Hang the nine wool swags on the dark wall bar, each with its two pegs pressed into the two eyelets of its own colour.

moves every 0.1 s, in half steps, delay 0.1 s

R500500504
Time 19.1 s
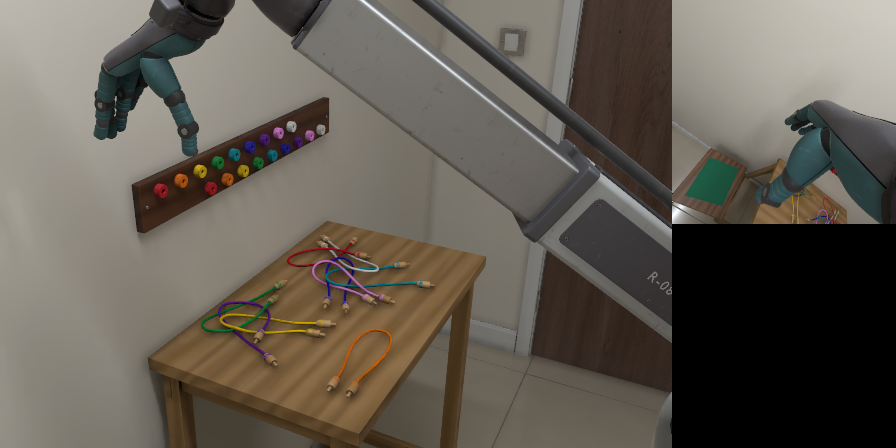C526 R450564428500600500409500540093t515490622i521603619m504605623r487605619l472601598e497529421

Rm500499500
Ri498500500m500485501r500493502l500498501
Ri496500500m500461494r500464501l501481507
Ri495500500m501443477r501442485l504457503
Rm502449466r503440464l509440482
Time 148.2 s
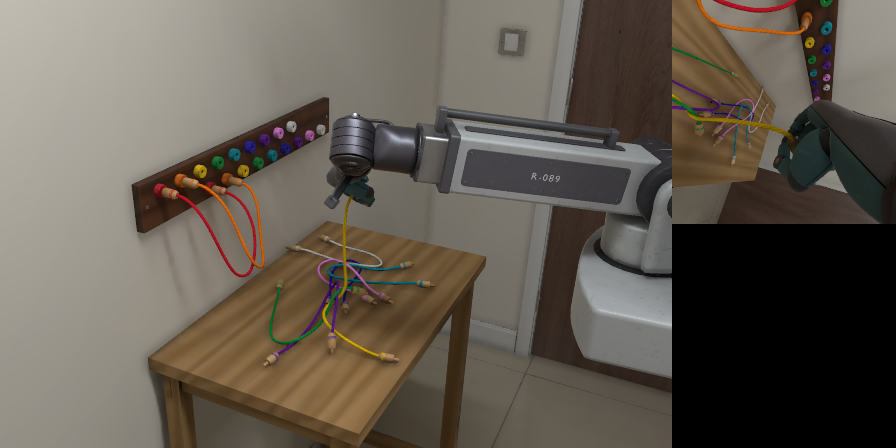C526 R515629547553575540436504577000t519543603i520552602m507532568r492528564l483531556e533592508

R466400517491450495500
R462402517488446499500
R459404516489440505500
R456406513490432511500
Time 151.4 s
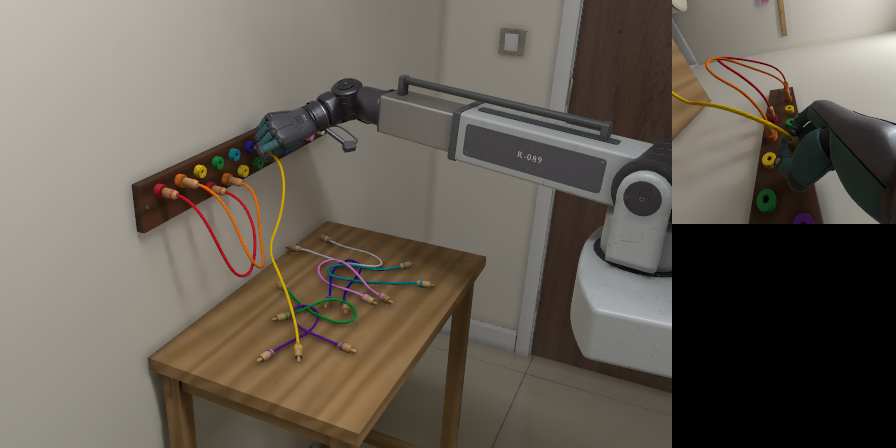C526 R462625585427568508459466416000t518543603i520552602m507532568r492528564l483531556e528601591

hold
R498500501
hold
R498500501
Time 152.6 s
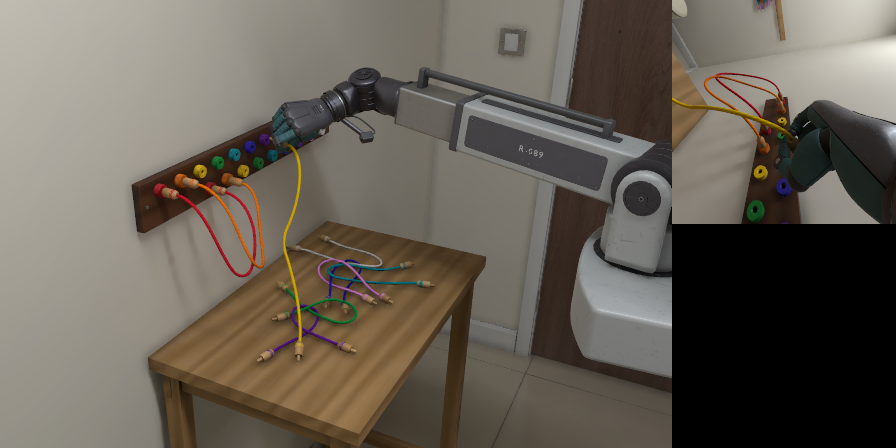C526 R473618579427567509459466416000t518543603i520552602m507532568r492528564l483531556e539594585

R570464466t502514490i503487490
R557472470t502515489i503487489
R532484483
Rt502514491i503488491
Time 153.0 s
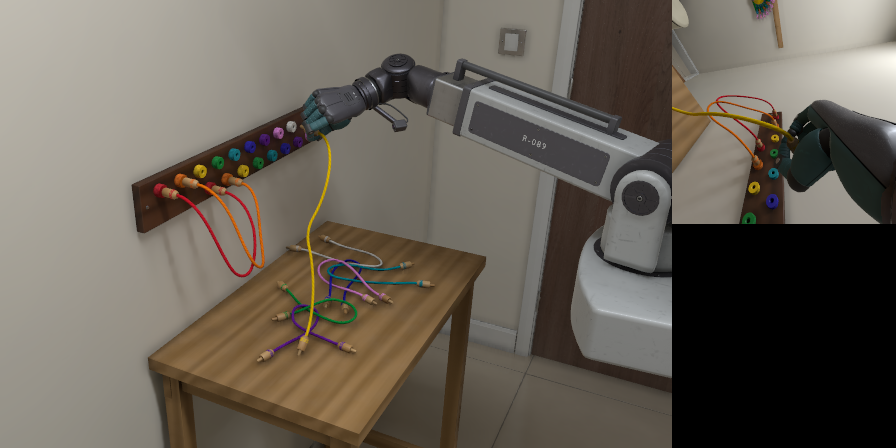C526 R488610571427567509459466416000t518543603i520552602m507532568r492528564l483531556e553588577

R499502503t501511493i502491493
hold
hold
hold
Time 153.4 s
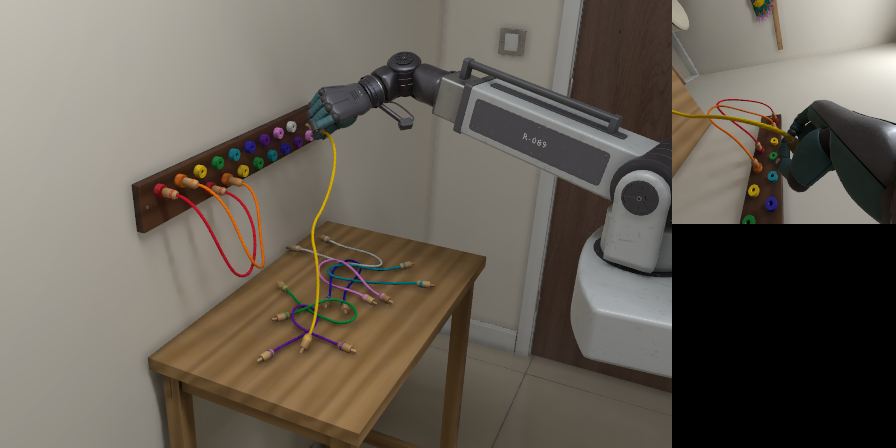C526 R489609571427568508459466416000t518542603i520552603m507532568r492528564l483531556e554588576

B500497500
B501489500
B502476500
B504463500
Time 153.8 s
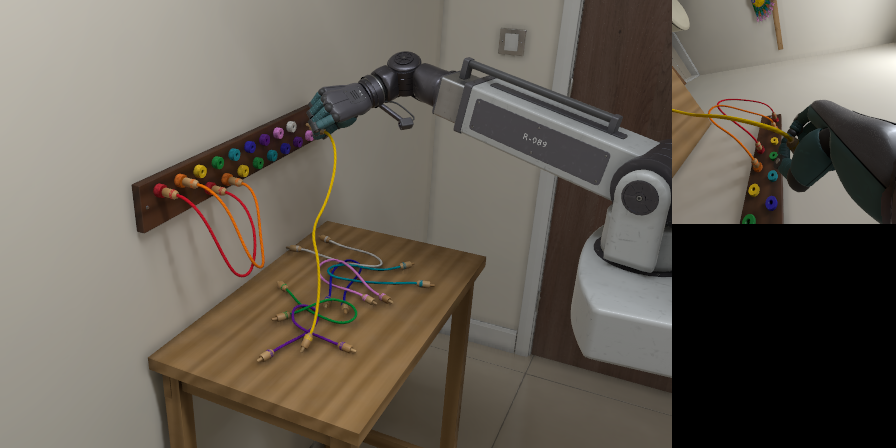C526 R490609572427568509459466415000t518542603i520552603m507532568r492528564l483531556e555588578

B505453500
B505445500
B505438499
B506434499
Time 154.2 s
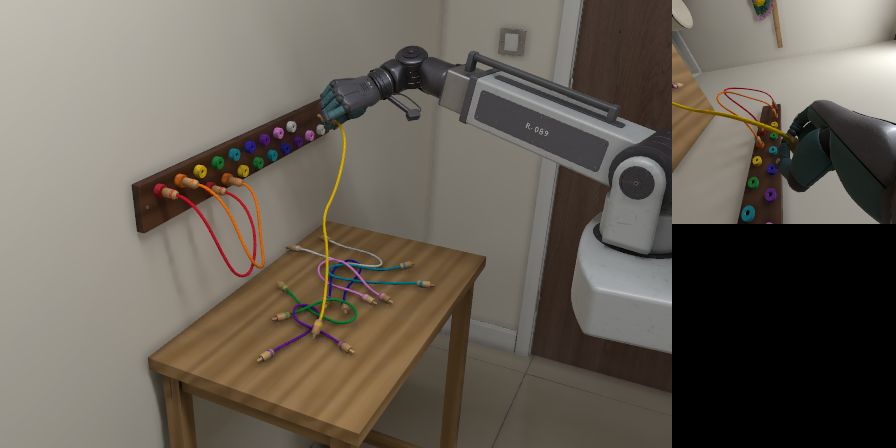C526 R495609590427568508459466416000t518542603i520552603m507532568r492528564l483531556e561588596

B507434500
B506436500
B505440500
B505447500
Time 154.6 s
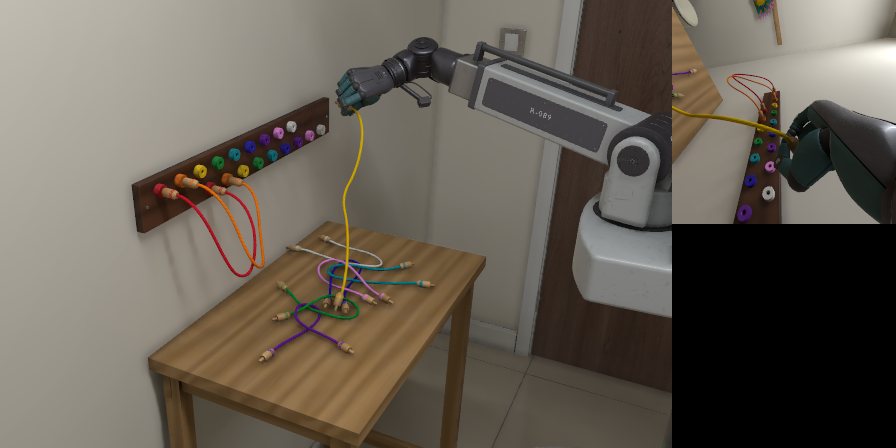C526 R504609617427568508459466416000t518542603i520552603m507532568r492528564l483531556e569588622

B504457500
B503468500
B502480500
hold
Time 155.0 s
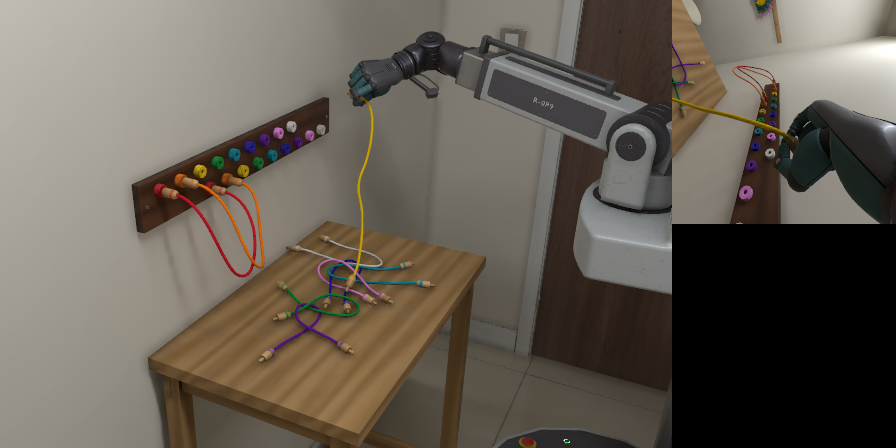C526 R510609635427568508459465416000t518542603i520552603m507532568r492528564l483531556e575588640

hold
hold
hold
hold
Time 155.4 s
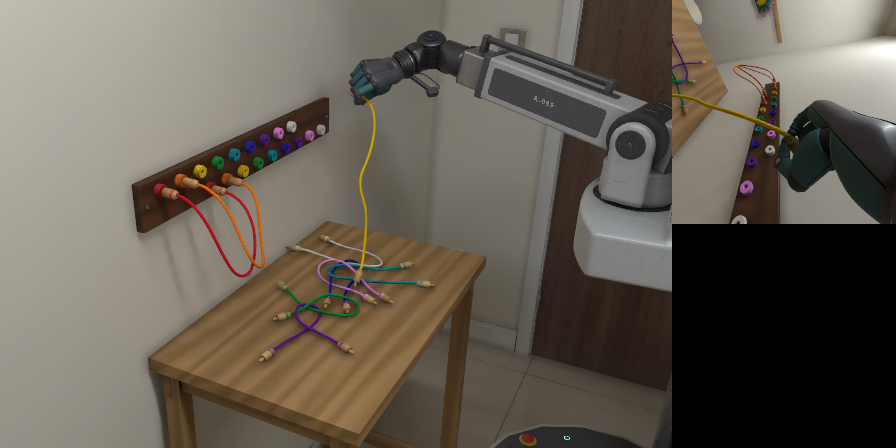C526 R510609636427568509459466416000t518542603i520552603m507532568r492528564l483531556e576588642

hold
hold
R497502499
R492514488502504490500
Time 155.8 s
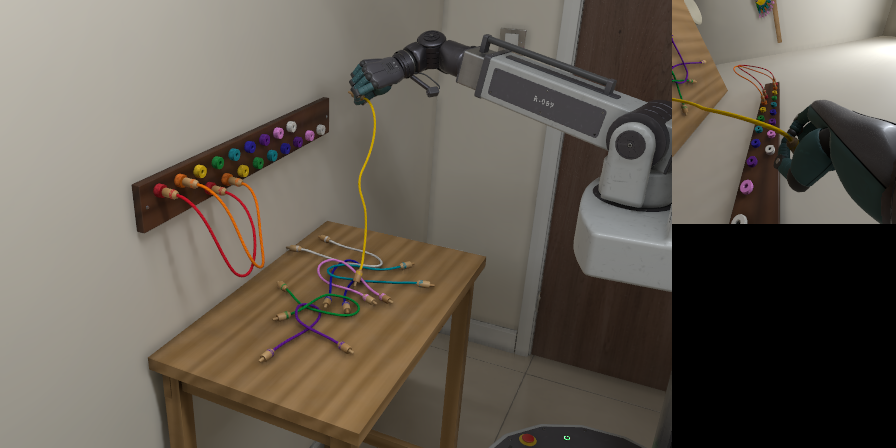C526 R511609636427568509459466416000t518542603i520552603m507532568r492528564l483531556e576588642

R486528473504508480500
R482542455508514474500
R481554443510520469500i502490492
R482566429513530459500t502513491i503488491
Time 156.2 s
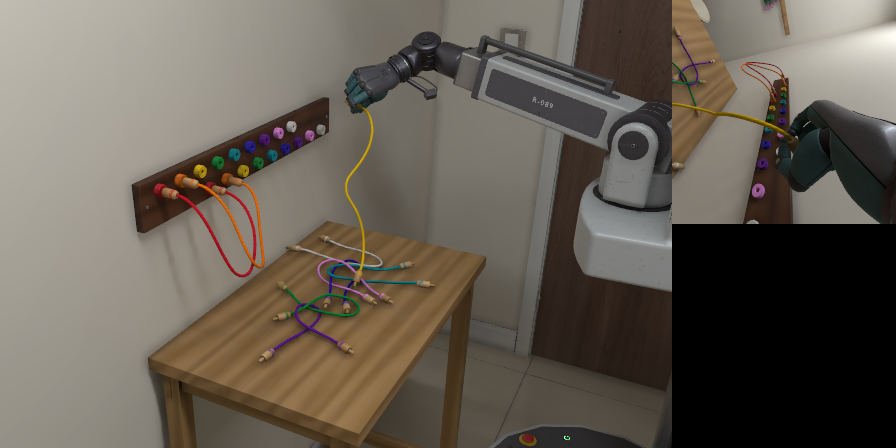C526 R508615631436575515450474417000t518542603i520552603m507532568r492528564l483531556e572588635

R485572421514538452500t502515489i503487489
R488576415522552451500
R492578414530566454500
R498576413538576472500
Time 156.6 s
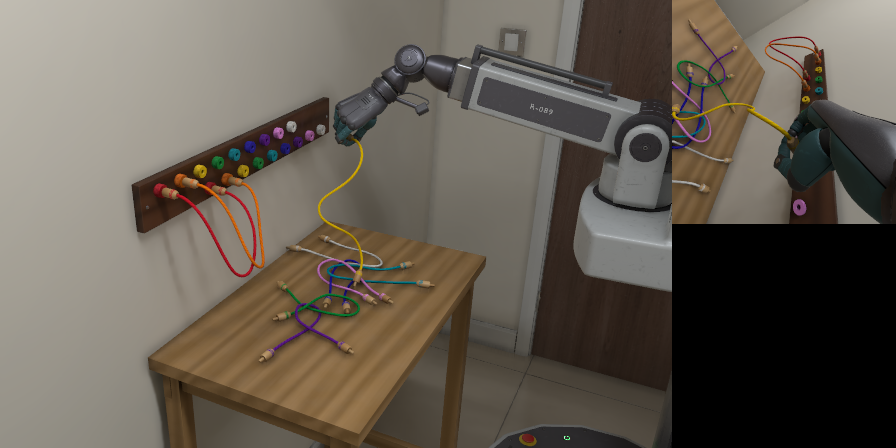C526 R507631616470588537425502433000t518543603i520552602m507532568r492528564l483531556e563589610

R502574411542578490500
R506574410541564508500
R508576409534548518500
R512578409524532520500
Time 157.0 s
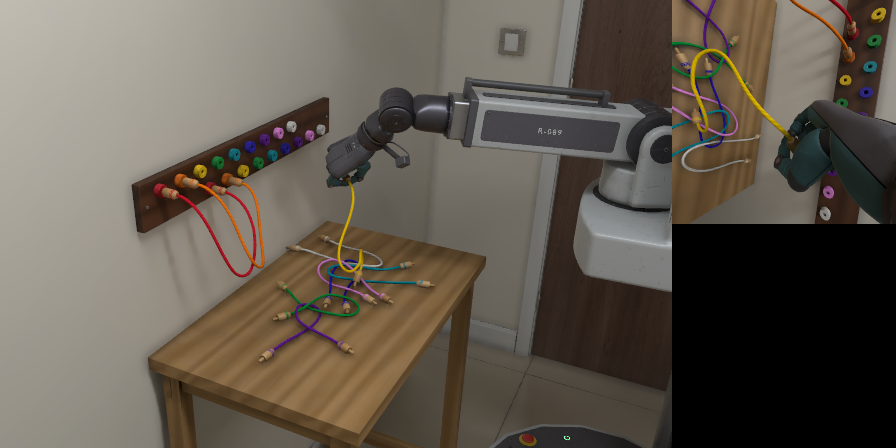C526 R508646598507575565404523484000t518543603i520552602m507532568r492528564l483531556e556602574

R515580410515520519500
R518580413506510517500
R523582413499504513500
R525582414495502509500
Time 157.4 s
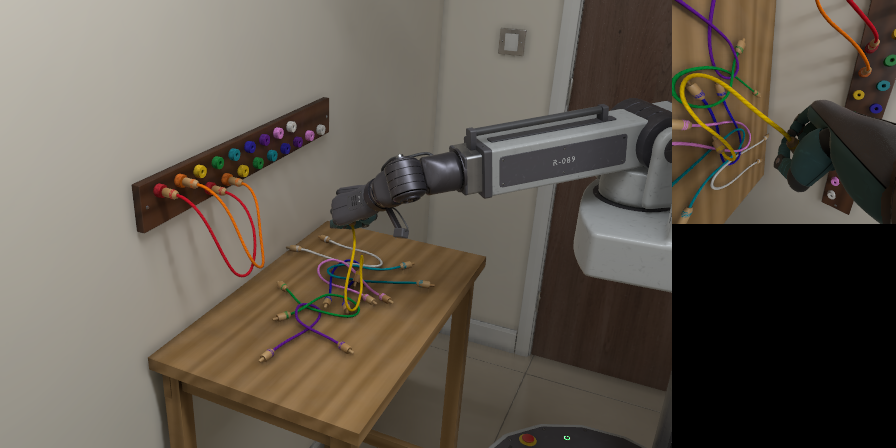C526 R511663579508567573400510502000t518543603i520552602m507532568r492528564l483531556e559620551

R525582414492500506500
R525578423493504503500
R524574432495510498500
R521566445496512495500
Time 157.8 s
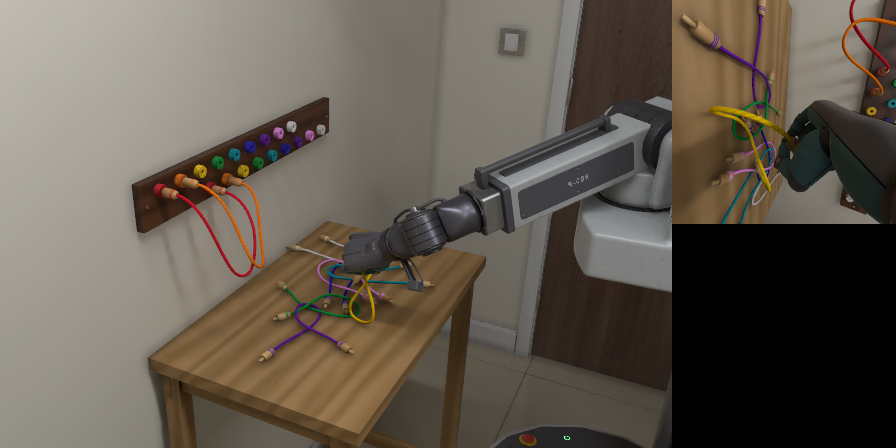C526 R517680560505570571400504504000t518543603i520552602m507532568r492528564l483531556e564635537

R517558455498510495500
R514550472498506496500
R508540483499504498500
R502524495
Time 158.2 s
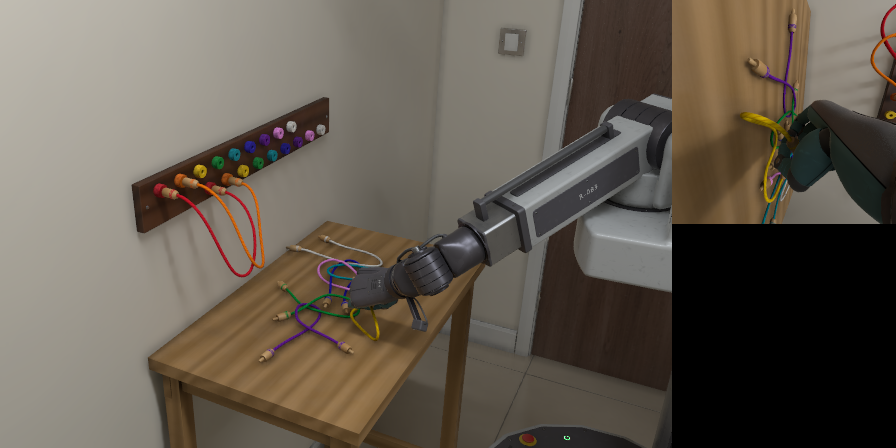C526 R521693550512570570401506510000t518543603i520552602m507532568r492528564l483531556e564645527

Rt502514490i503488490
R499500503t501511493i502491493
hold
hold
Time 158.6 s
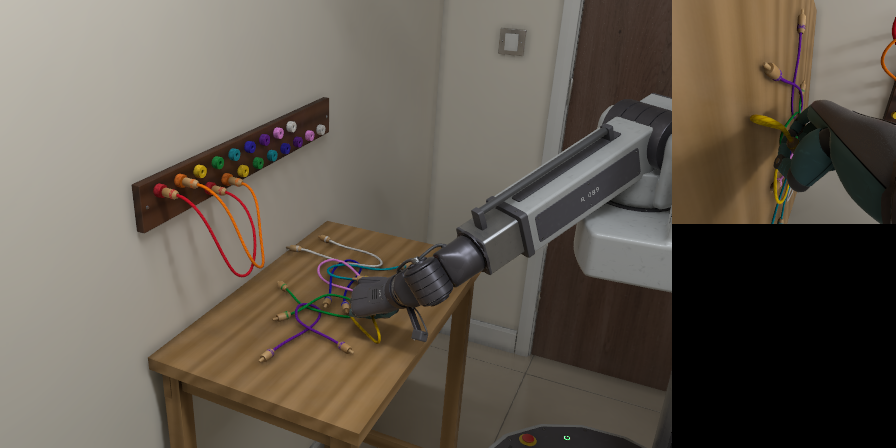C526 R522696549513570570401507511000t518542603i520552602m507532568r492528564l483531556e563647526

hold
R498498501t501508495i502493494m500501503r499501500l500500502
Rt499497501i499506500m500499506r499500503l500500506
R498496501497500499500t498482504i497520502m500502510r499501508l500501511
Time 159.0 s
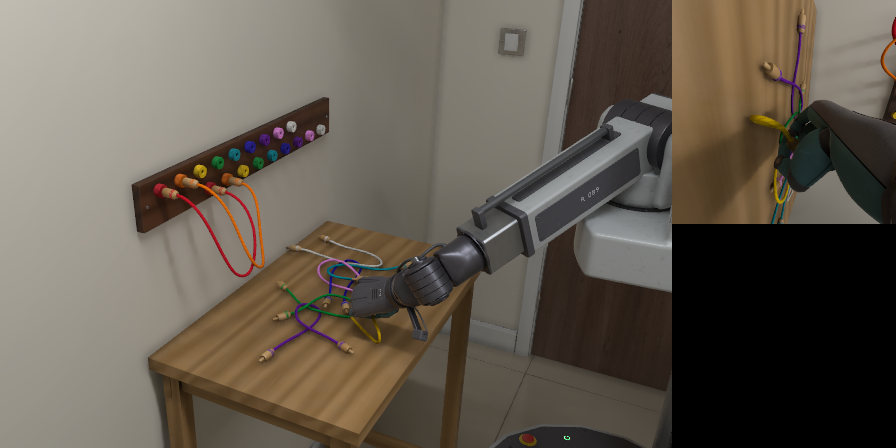C526 R521695549513570570401507511000t518542603i520552603m507532569r492529564l483531556e563647526

R499494503t497477503i497524502m500502512r500500508l500501508
R499488503t498480501i497520502m500503510r500501504
R499478503t500497499i500497501m500501504r500501503l500501502
R499456503t502504497i501494500m500503506r500501503l500501502
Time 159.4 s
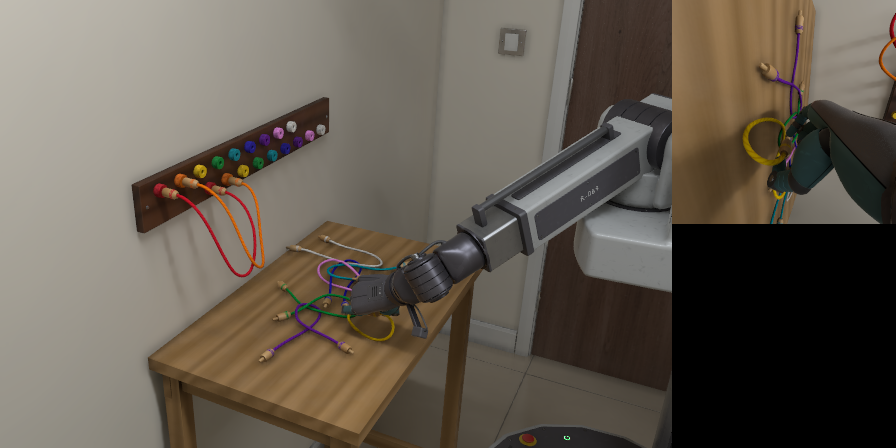C526 R521694549513571569401507511018t515521607i517575605m507534581r492529573l482531565e563645526

R499432503r500501503l500501502
R499412503t501503498m500501503r500501503l500501505
R499406503m500500502
R499438503l500500502
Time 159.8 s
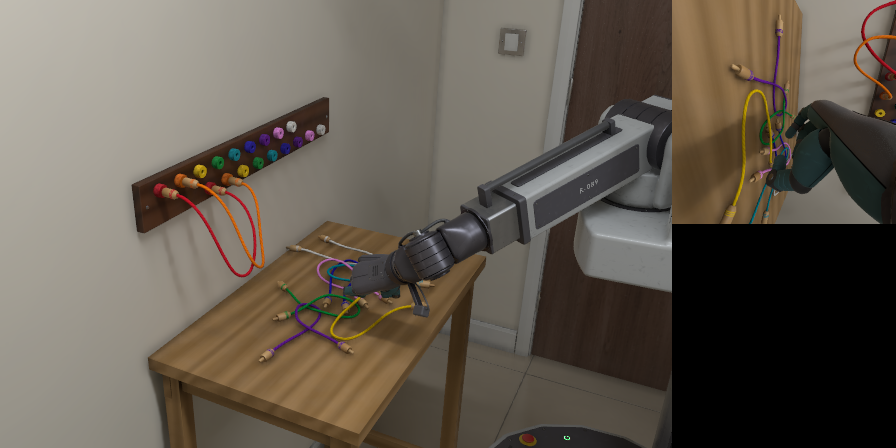C526 R521681549513571569401507511012t517525604i518569605m507536586r492531577l482532568e564635527

R499476503l500500501
hold
hold
R512492508501510502500
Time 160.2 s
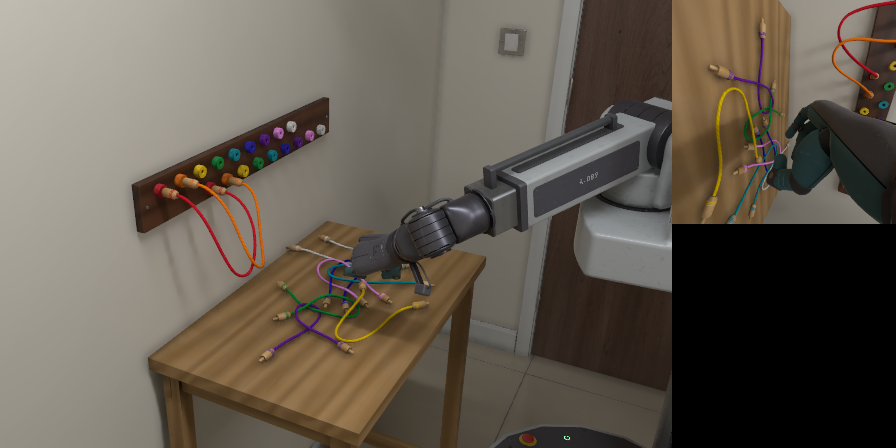C526 R521673549513571569401507511011t517526604i518569605m507536587r492531578l482532570e564628527

R524482514501522502500
R526480515500536500500
R521484513499540498500
R512492508502528499500
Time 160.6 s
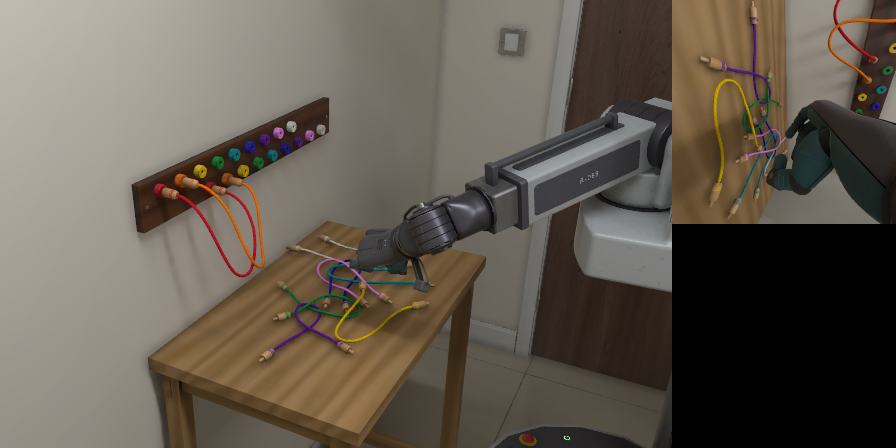C526 R526670551522571567403507525011t517526604i518569605m507536587r492531578l482532570e564626526

R504496505502512499500
hold
hold
B500499500
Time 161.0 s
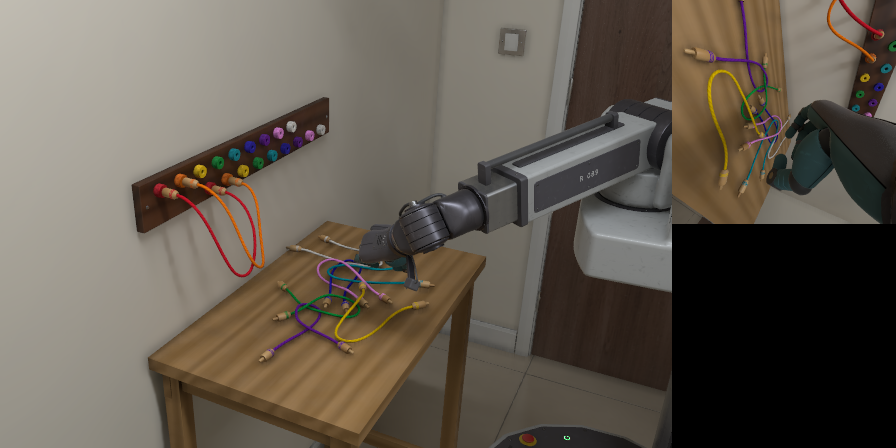C526 R528669551531571564407507537011t517526604i518569605m507536587r492531578l482532570e561625525

B500493500
B499484500
B499480500
B499487500
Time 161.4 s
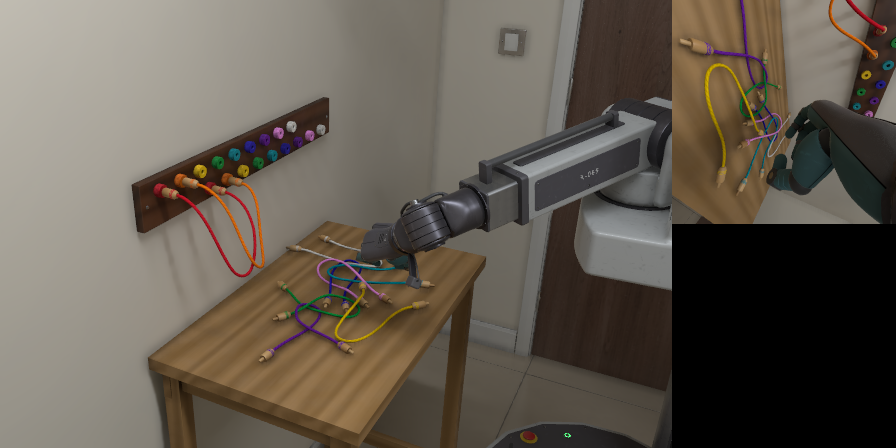C526 R530669556531571564407507537011t517526604i518569605m507536587r492531578l482532570e563625529

hold
hold
hold
hold
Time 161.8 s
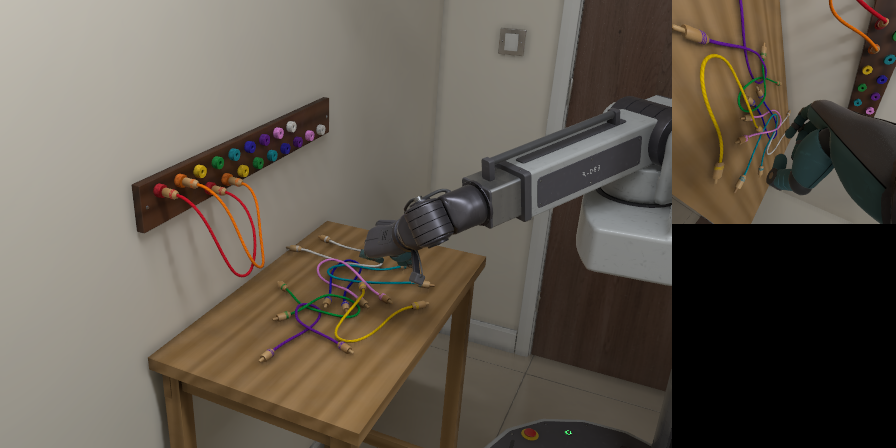C526 R531669557531570564407507537011t517526604i518569605m507536587r492531578l482532570e563625530

hold
R513510510495512502500
R527524516489524505500
R534530522485536507500
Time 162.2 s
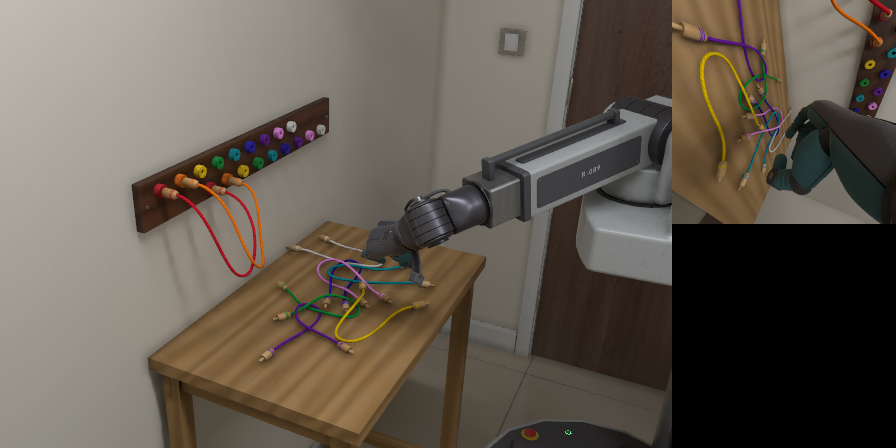C526 R534672558535573558411507544011t517526604i518569605m507536587r492531578l482532570e564626532

R537532523483542510500
R536534521482546513500
R533534520482548514500
R531534521483548516500
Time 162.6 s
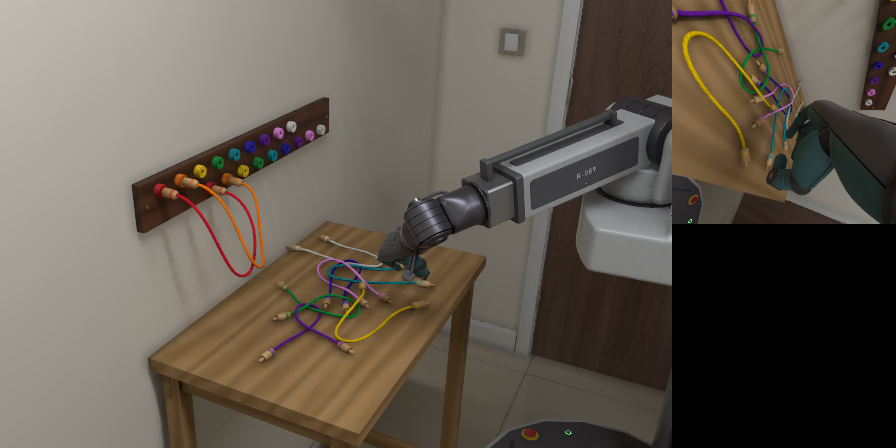C526 R541678561542582539426507567011t517526604i518569605m507536587r492531578l482532570e564628536

R530536519486548517500
R530540519488546516500
R527542516489542516500
R522544514493532514500
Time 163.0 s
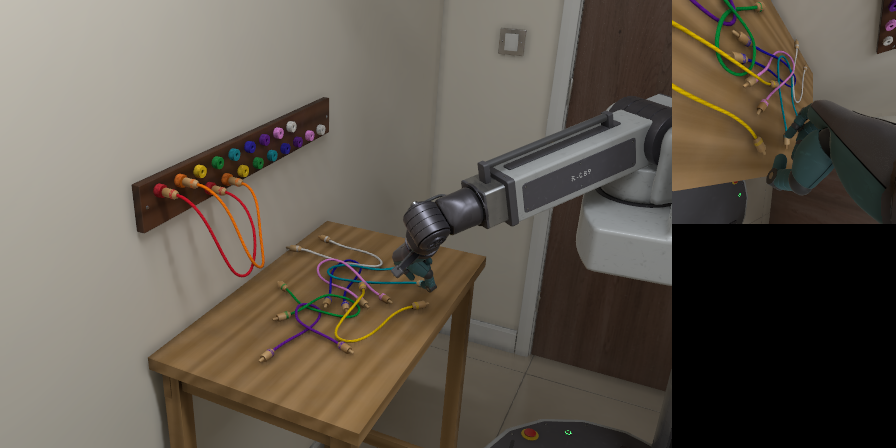C526 R547687564541590516451507587011t517526604i518569605m507536587r492531578l482532570e565632543

R516542511495520509500
R507526506497510503500
R501510502498504501500
hold
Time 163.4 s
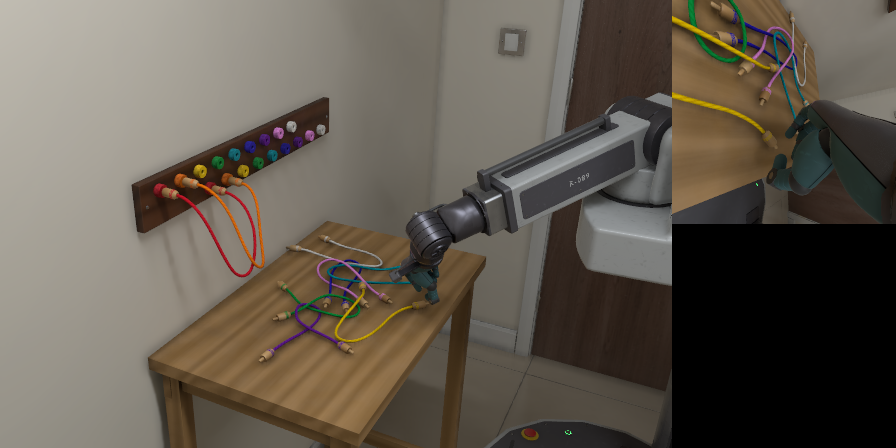C526 R550694565537592508463507593011t517526604i518569605m507536587r492531578l482532570e567637546

hold
R494502505506498484500t500501500i500499500
R487508510513498470500t500502500i500498500m500500499
R484516509514498463500t501507498i501493497m500499497r500499497l501500498
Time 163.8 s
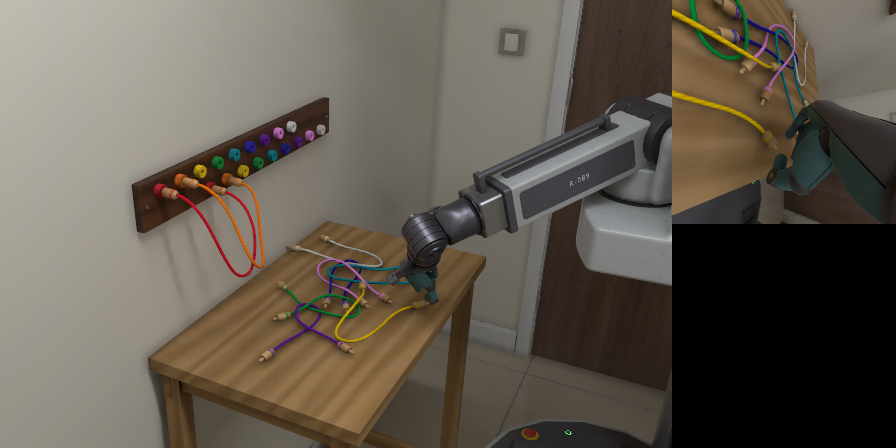C526 R549694566546588512463507593010t517527604i518569605m507536587r492531578l482532570e561639545

R490518507513500461500t500501500i500499500m499500500r499500500l501500500
R492520506513500461500t501505498i501495498m500500498r500500498l501500499
R493520503515498465500t500497501i499502501m500501501r500501501l500500502
R496522502510498478500i499502501m500501501l500500501
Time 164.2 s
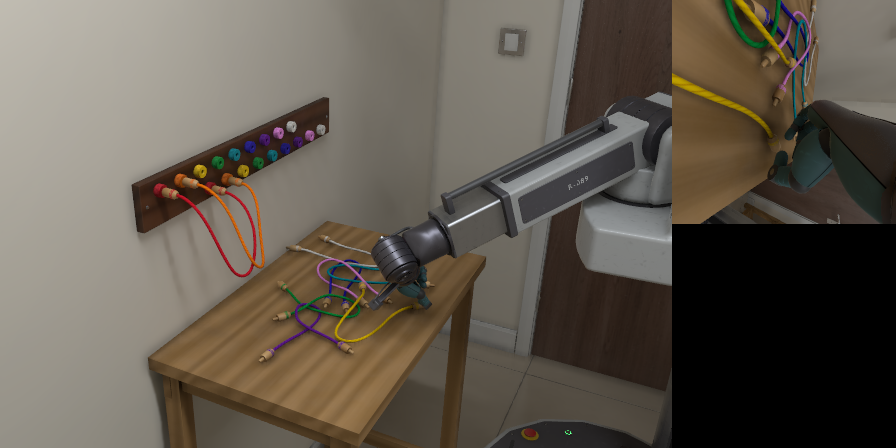C526 R548697567566573519465507593004t518531602i518564604m506536585r491531577l482532569e551647542

R499522503503500492500t500499501i500500501
R500514504t500504501i501496500
R499508503
R499504503t499504500i500496499
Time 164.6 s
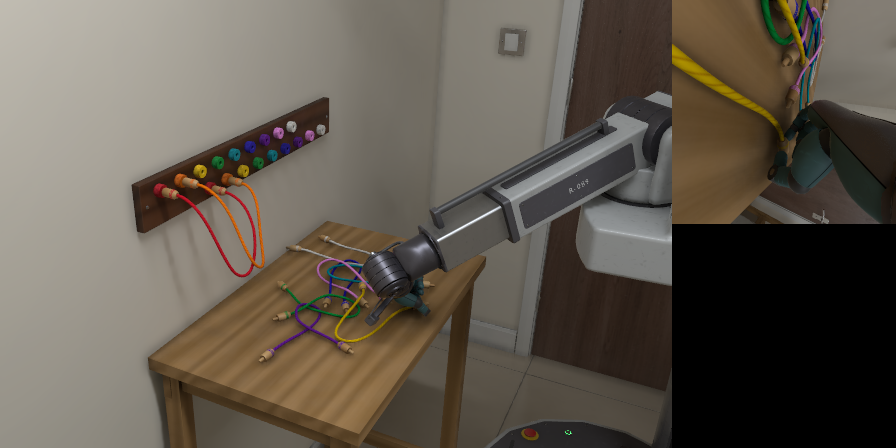C526 R548701567570568521465507593004t518531604i519564605m506536586r492532578l482532570e547653540

Rt500503500i500496500
R499502503i500496500
Rt500500499i500498499
Rt501506496i502493495m500499497r500499496l501500497
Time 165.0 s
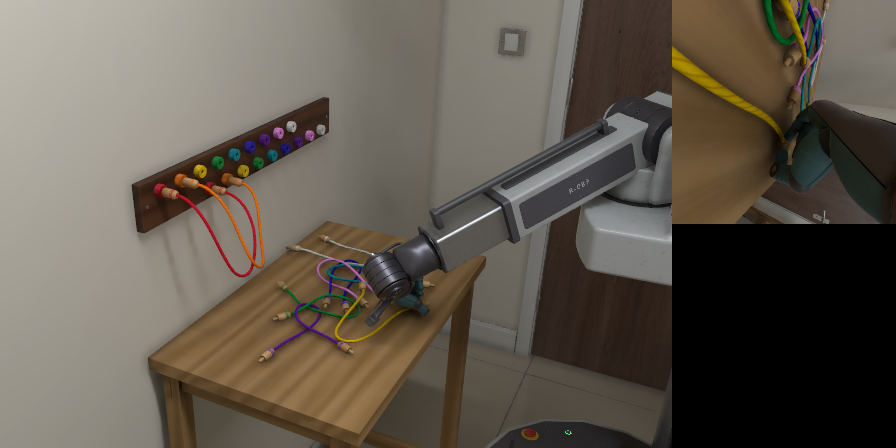C526 R548701567570568521465507593000t517534604i518561605m506536586r492532578l482532570e547654540

Rt502511493i503488492m500498496l502499496
Rt502512493m500498496r500499496
Rt502514493i501487492m500498496r500499496l502499496
Ri499487493m500498496r500499496l501499496
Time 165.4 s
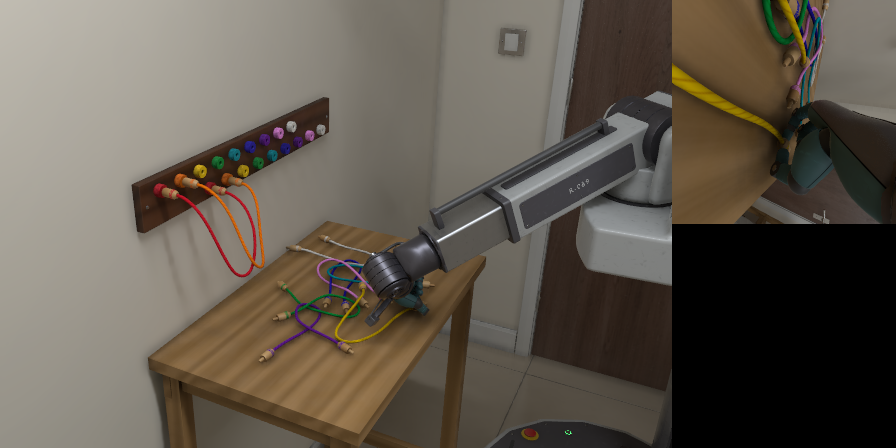C526 R548701567570568521465507593000t517535603i523559603m506534582r492531575l483531566e547654540

Rm500499496r500499496l501499496
R499498503t503515492i500486492m501499496r500499496l501500496
R499474503t503515491i500485491m501499496r500499496l501500497
R497442503500496500500t503516490i501485490m500499496r500499496l501500497
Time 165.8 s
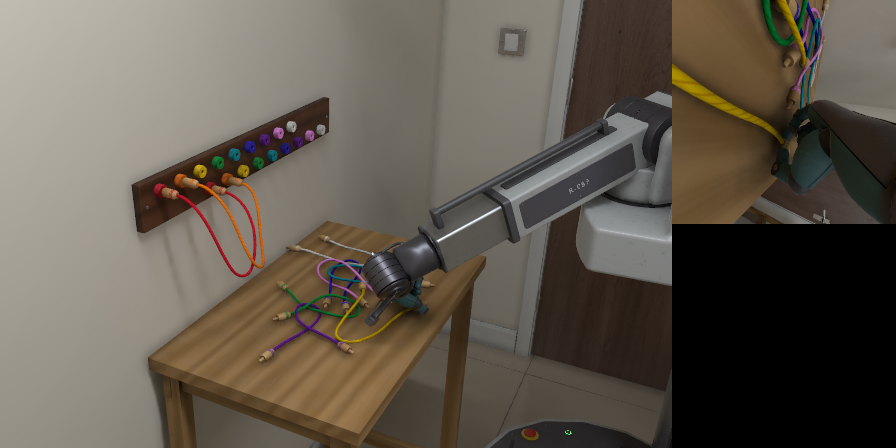C526 R548701567570568521465507593000t517535604i520559604m507533577r492529570l484530561e547654540

R495410504502486499500t503516489m500499496r500499496l500500498
R494394505503478501500
R491382509503472503500m500500497r500500496l500501499
R485378511505468502500
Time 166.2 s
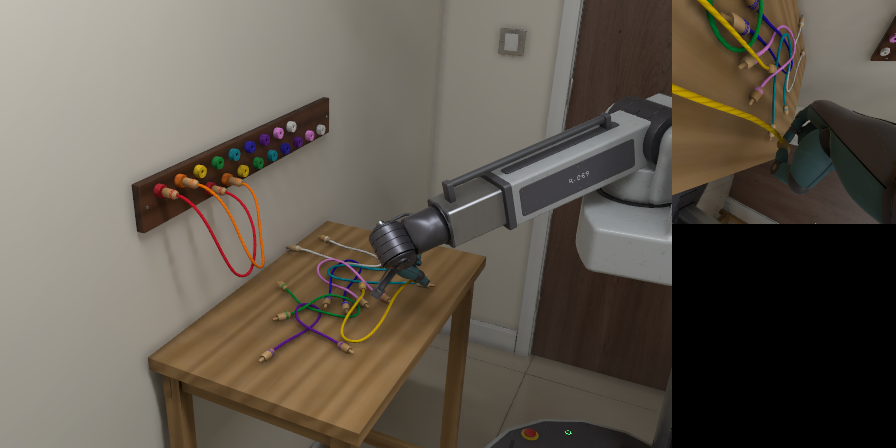C526 R547682568567568530455505589000t518535605i519559604m507532573r492528566l483530558e550640539

R482376513506466504500
R478378514506462504500m500501498r499500498l501500500
R476380515506460504500
R474382516506460504500
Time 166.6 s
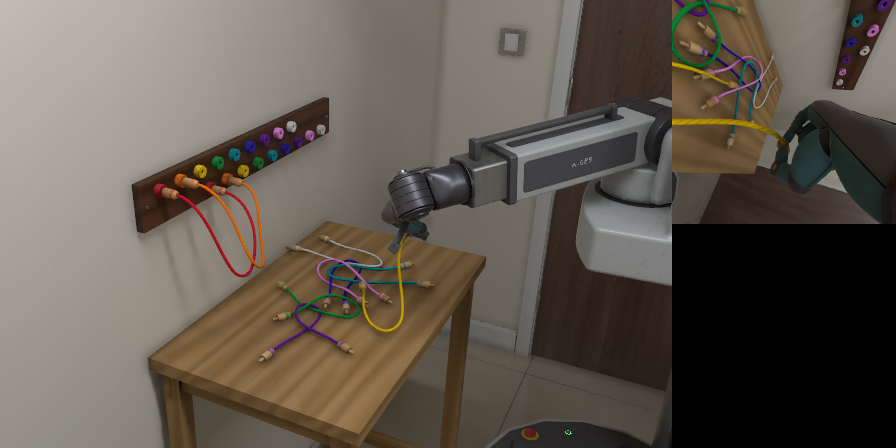C526 R543656571555569548434501575000t518535605i519559604m507532571r492528565l483531557e558619538

R469384518505458506500
R466386522504458505500
R464388523505464502500
R461390522504468500500
